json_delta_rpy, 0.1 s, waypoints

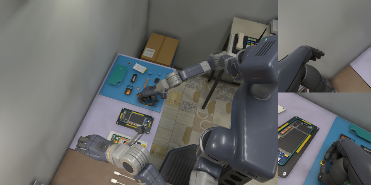R 456 -49 821, -6 27 -96, 98 21 0, 6, tips 17 32 106, 18 62 107, 6 43 74, -10 40 66, -21 39 59. L 453 389 1157, 26 0 -97, -97 0 -26, 96, tips 15 12 123, 21 -106 124, 4 -106 125, -12 -107 122, -28 -104 102. Base. Camera 195 613 2029, 23 -50 -84, -88 -48 4

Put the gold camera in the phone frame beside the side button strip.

{"right": {"position": {"x": -1.2, "y": -0.4, "z": -0.1}, "rotation": {"roll": -0.1, "pitch": 0.7, "yaw": -0.2}, "grip": 0.00, "thumb": {"thumb_x": 0.0, "thumb_y": 5.0, "thumb_z": 0.0}, "index": {"index_x": 0.0, "index_y": -5.7, "index_z": 0.1}, "middle": {"middle_x": -0.8, "middle_y": 0.1, "middle_z": -0.2}, "ring": {"ring_x": 0.0, "ring_y": 0.0, "ring_z": 0.1}, "little": {"little_x": 0.6, "little_y": 0.0, "little_z": 0.0}}, "left": {"position": {"x": 0.2, "y": -0.2, "z": 0.0}, "rotation": {"roll": 0.4, "pitch": -0.2, "yaw": 0.1}}, "base": {"forward": 0.1, "left": -0.1, "turn_left": 0.0}}
